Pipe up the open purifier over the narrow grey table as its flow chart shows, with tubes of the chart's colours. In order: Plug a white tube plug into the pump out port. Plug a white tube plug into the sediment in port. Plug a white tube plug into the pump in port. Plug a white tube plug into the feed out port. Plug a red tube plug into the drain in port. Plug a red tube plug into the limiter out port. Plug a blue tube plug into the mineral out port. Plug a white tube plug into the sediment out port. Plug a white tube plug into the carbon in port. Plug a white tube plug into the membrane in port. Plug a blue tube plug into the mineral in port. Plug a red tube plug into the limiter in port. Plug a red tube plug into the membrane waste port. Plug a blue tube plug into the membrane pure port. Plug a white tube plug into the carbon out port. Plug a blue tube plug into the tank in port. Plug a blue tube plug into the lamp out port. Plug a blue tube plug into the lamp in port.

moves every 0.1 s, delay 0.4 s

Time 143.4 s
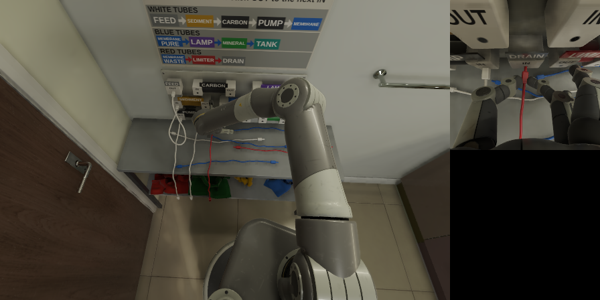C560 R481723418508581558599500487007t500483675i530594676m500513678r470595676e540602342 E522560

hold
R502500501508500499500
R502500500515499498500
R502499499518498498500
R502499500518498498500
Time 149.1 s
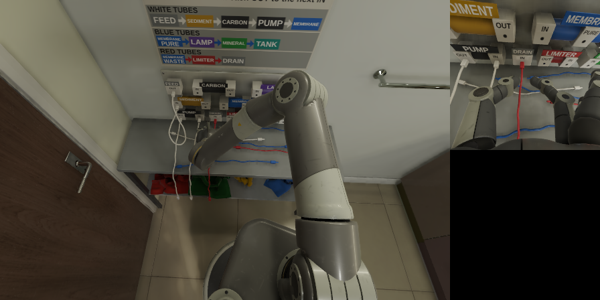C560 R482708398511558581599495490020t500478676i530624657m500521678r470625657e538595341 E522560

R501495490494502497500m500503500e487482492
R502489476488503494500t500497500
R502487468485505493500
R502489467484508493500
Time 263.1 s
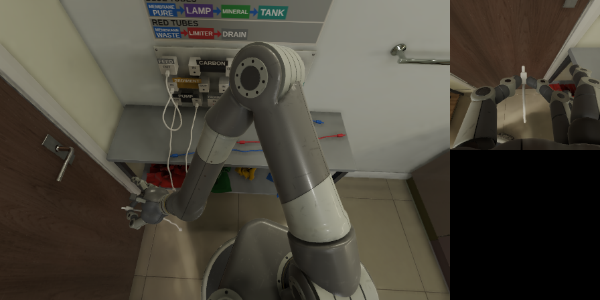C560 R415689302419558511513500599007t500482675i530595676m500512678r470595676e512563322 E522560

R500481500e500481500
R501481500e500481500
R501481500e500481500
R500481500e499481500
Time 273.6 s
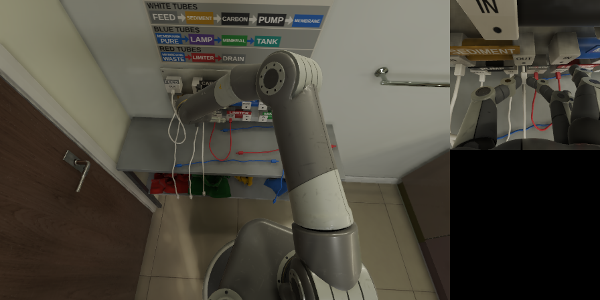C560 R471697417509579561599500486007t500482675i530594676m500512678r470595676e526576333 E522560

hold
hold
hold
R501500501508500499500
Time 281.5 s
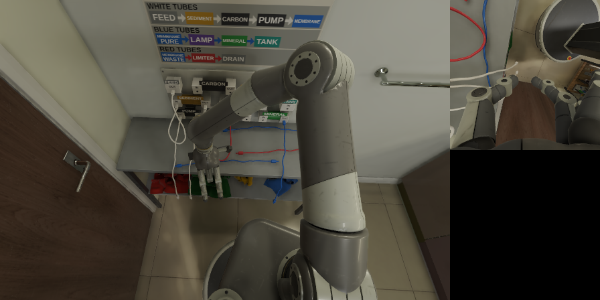C560 R478714346500599489515489402025t500474676i530624657m500523678r470624657e540572332 E522560

R508525490498515511500
R508526490499515511500
R507526491500515511500
R507527493501515511500
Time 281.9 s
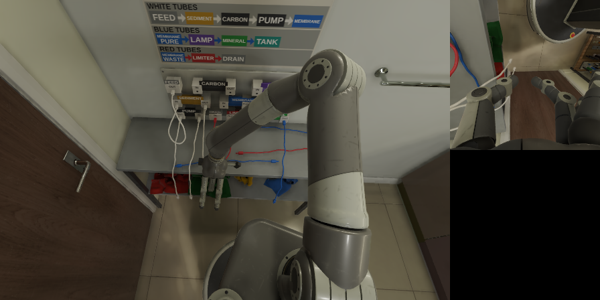C560 R479724341484598485496484401025t500474676i530624657m500523678r470624657e549579335 E522560

R508528495502515510500
R508528497503515510500
R506529500504515510500
R505533501505515510500
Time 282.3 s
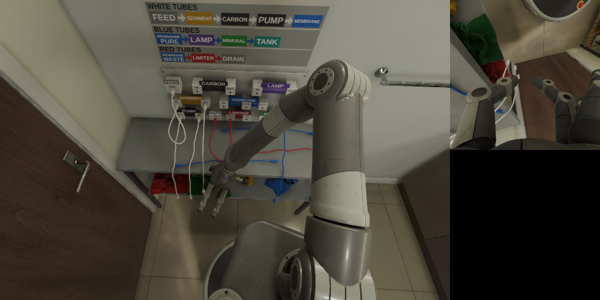C560 R482735336465593488476479405025t500474676i530624657m500523678r470624657e555586337 E522560

R499538504506515509500
R491543507506514508500
R486541508505511506500
R484532509503506504500
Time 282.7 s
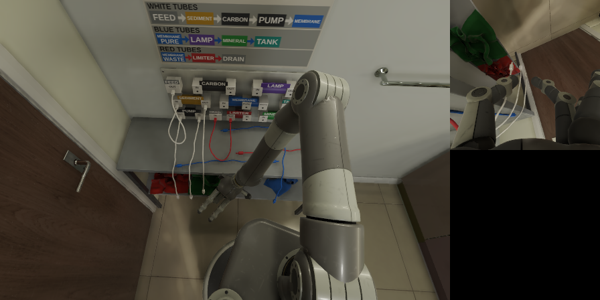C560 R485749335448585503456476414025t500474676i530624657m500523678r470624657e549596341 E522560

R485521507501503502500
R490512504
R495505502
R498501502
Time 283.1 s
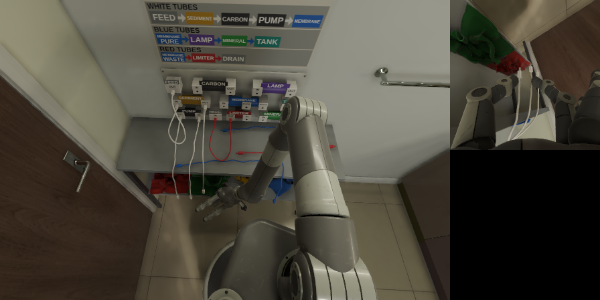C560 R483765337441578519443476421025t500474676i530624657m500523678r470624657e547619343 E522560

hold
hold
R498501502501497500500
R496503506502495501500
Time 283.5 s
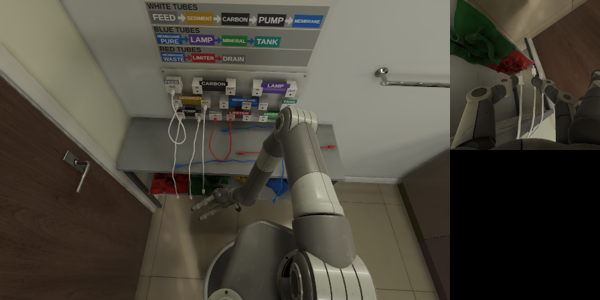C560 R478773340440576523440475424025t500474676i530624657m500523678r470624657e545627342 E522560

R494505511503492502500
R492506514503489503500
R488506517503488503500
R486506517502489502500
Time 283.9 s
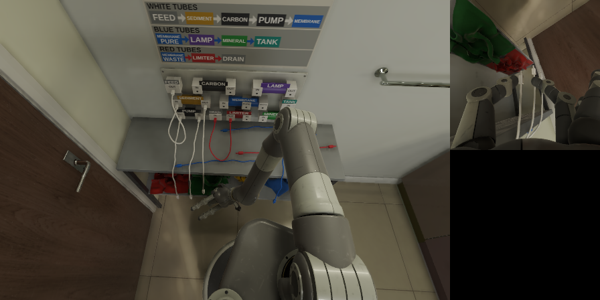C560 R477774341439576522443476422025t500474676i530624657m500523678r470624657e544627342 E522560

R487504512501494501500
R490502506501498501500
R492500502
R495500502500500500500t500504500m500496500
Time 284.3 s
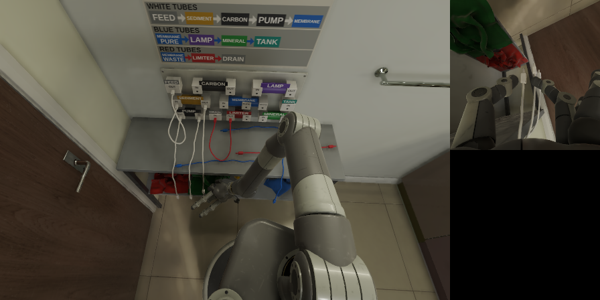C560 R473776346433573516455478413025t500474676i530624657m500523678r470624657e548632342 E522560

Rt500505500
R500499501500500499500m500496500
Rt500505500m500496500
Rt500505500m500496500
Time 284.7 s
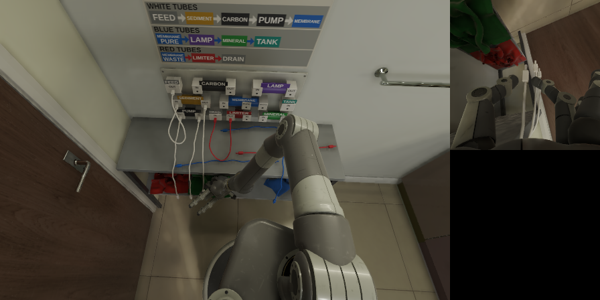C560 R468777350431572513461478411025t500474676i530624657m500523678r470624657e548634341 E522560

R500500500499500499500m500496500
Rt500505500m500495500
Rt500504499i500499501m500493498
Rt500512495i500494505m500480491r500497503
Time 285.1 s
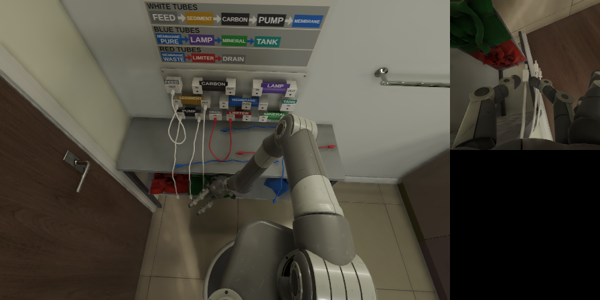C560 R467777350432572513460479411015t500480676i530624657m500518678r470624657e547634341 E522560

Rt500519490i500493506m500469483r500493506
Rt500521489i500492506m500466481r500491508
R500498500499499499500t500522489i500492506m500466481r500492506
R503492496499497496500t500521490i500492506r500492506
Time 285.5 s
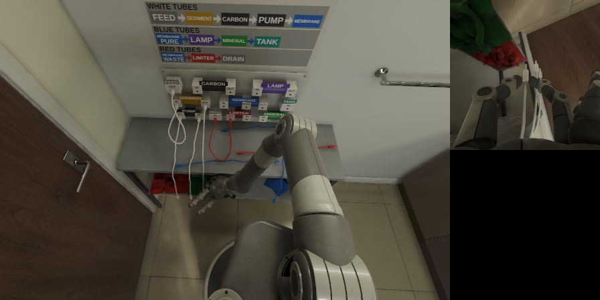C560 R467777350432573513460478411010t500483676i530624657m500516678r470624657e546634341 E522560

R506484491498495493500i500492505r500493505
R509473485497492489500i500492505
R512464481496490486500i500492505
R513459481497488485500i500492505r500501499
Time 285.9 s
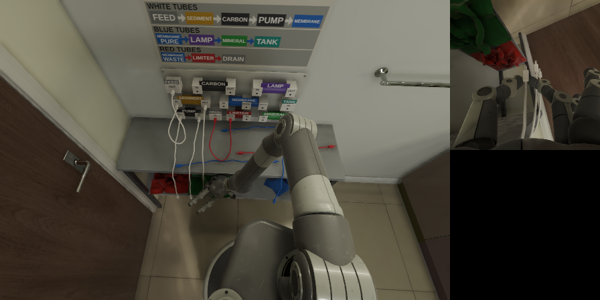C560 R468777350433573512460478411007t500485675i530614665m500515677r470613667e546633341 E522560

R512458483497487485500i500492505
R511458487497487485500i500493504
R512458491499486485500e535468494
R512456494500486486500e534474493
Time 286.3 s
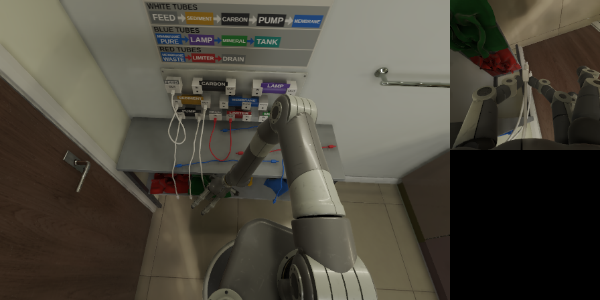C560 R473764343446584502468481407007t500485675i530605671m500515677r470606671e540615343 E522560

R509455495499485487500e527475492
R508455499500484488500e515473490
R508456502501484489500e507471489
R508455505502484489500e503471488
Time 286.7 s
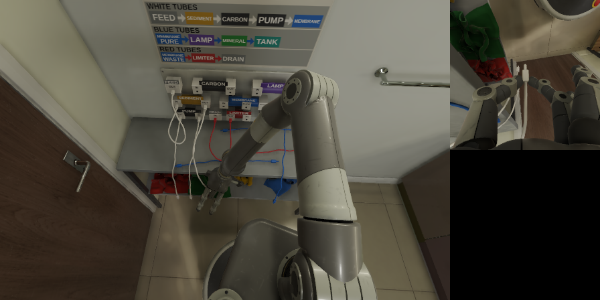C560 R478746338466594492483485403007t500485675i530598676m500515677r470603673e543594340 E522560

R507454507502484490500e500471487
R506455508502484490500
R505455509503483491500
R504456510504483491500
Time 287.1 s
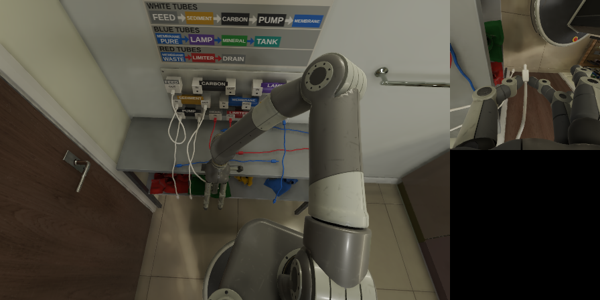C560 R482726338485598488504488401007t500485675i530597676m500515677r470603674e550581336 E522560

R503457511505484491500
R500457512505484491500
R498458514505484491500e491479485
R496461516506483492500
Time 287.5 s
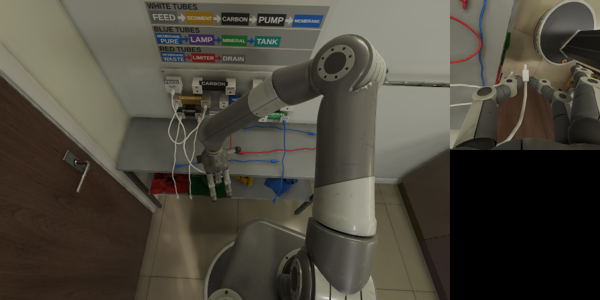C560 R485706342502600491527491404007t500485675i530597676m500515677r470603674e550567329 E522560

R494463518507483492500
R490464520508484493500
R486467523508484494500
R485472526508484493500
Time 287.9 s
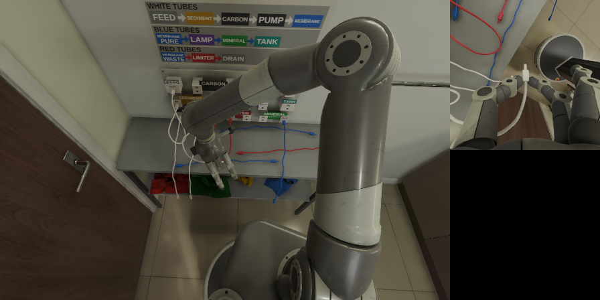C560 R486689347514599500546494412007t500485675i530597676m500515677r470603674e546556322 E522560

R484476528509484494500
R483483528509484495500e490502502
R484488529509484495500e488503502
R485494531509484495500e487504502
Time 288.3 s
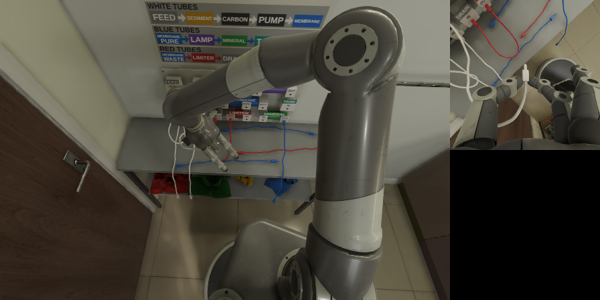C560 R482674357522596516567497426007t500485675i530597676m500515677r470603674e541549316 E522560

R485498533510484496500e491508506
R485504533510484497500
R487508534510484497500
R487510536510484498500
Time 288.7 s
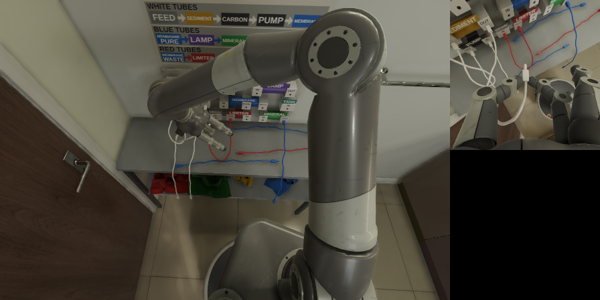C560 R474665372524590536585498447007t500485675i530597676m500515677r470603674e535549316 E522560

R487512539510484499500
R490513545509487499500
R494512549507490500500e505527519
R497510543504493501500t500520491m500465481
